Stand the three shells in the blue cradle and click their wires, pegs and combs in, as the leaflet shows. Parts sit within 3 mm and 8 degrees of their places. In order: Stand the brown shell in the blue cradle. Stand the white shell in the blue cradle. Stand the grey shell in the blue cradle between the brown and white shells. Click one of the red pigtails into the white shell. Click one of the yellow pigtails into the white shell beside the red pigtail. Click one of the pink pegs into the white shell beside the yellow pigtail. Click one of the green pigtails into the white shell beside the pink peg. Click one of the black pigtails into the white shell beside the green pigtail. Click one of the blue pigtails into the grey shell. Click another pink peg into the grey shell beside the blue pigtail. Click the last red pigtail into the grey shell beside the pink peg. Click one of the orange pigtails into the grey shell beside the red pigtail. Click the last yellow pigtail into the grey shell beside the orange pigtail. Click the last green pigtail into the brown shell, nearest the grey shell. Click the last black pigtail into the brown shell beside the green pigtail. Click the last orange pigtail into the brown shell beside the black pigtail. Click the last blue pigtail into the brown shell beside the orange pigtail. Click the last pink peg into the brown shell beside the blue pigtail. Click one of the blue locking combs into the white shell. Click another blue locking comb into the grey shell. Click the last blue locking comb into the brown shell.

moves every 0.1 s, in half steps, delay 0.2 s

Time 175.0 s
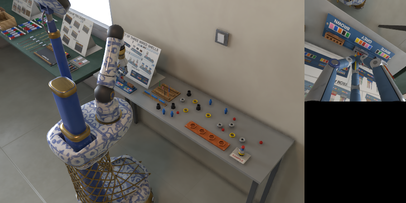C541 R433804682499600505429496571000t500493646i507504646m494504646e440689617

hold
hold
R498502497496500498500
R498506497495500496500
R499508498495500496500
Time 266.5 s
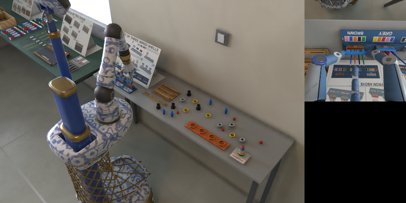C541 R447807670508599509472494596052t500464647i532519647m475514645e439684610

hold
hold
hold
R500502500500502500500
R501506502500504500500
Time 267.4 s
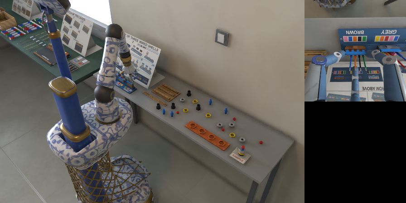C541 R448811670508599509475493597052t500464647i532519647m475514645e439686613

R501502502
R501502502
R502504499
R502506499
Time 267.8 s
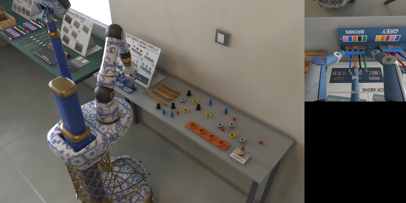C541 R448812671508599509475494597052t500464647i532519647m475514645e439686614

R500506500
R498504501
R500504500
hold
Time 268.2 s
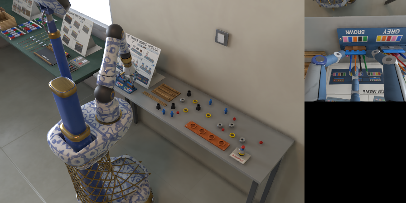C541 R448813671508599509475494597052t500464647i532519647m475514645e439687614

hold
hold
Rt500504500i496495499
Rt500501500i499499500
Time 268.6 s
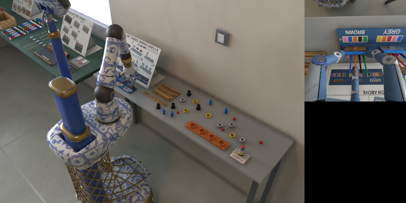C541 R448813671508599509475493597052t500464647i532519647m475514645e439687615

Rt500499500i501500500m499500500
Rt500499500i501501500m498501500
Rt500498500i502501500
Rt500497500i502501500m497502500
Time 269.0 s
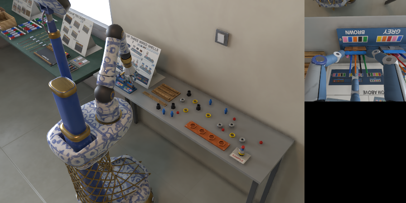C541 R448813671508599509475493597054t500462647i533520648m475514645e439687615

Rt500496499i503501499m497502500
Rt500498500i502500500m494504501
Rt500500499i500500499m494504501
Rt500501500m495503501
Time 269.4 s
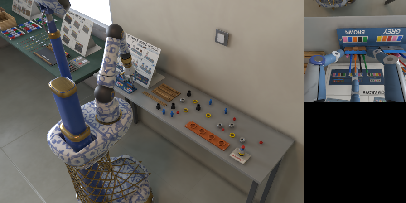C541 R448813671508599509475493597061t500459647i536521647m471517646e439687615

Ri499499500
Rm498501500
R500498500
R500496500
R500492500
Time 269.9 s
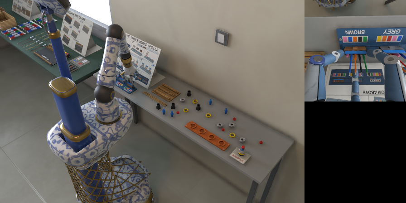C541 R448813671508599509475493597064t500460647i535520647m466520646e439687615

R500490500
R499488498t500504500i496498499m503498500
R494486495500498497500t500505500i495497499m504498500
R492488493502498496500t500505500i495497500m504498500
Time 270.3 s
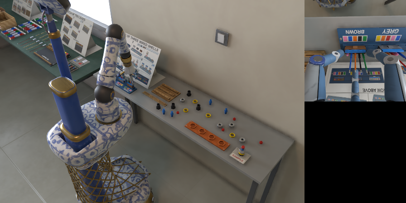C541 R448811671508599509475493597063t500460647i534520647m466520646e439686613

R495494496t500505500i496498500m504498500
R499498498t500504500i496498500m504498500
Rt500503499i497498499m503498499
R500502500t500501500i499500500m500500501
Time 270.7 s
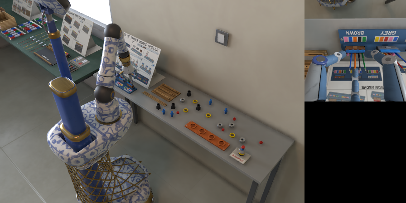C541 R447810670510599510474493596051t500467647i529517647m471517646e437685612

R500506500t500502500i498499500m502499500
R500510500t500506499i493496498m507496498
R500512500t500499500i500500501m501499500
R502514499t500499501i501501501
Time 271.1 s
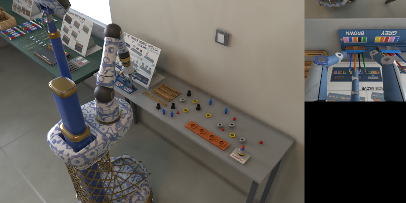C541 R447811670510599510474493596045t500470646i526515646m473516646e437685613

R502516499t500498500
R502520499t500498501i503502502
Ri504502502
hold
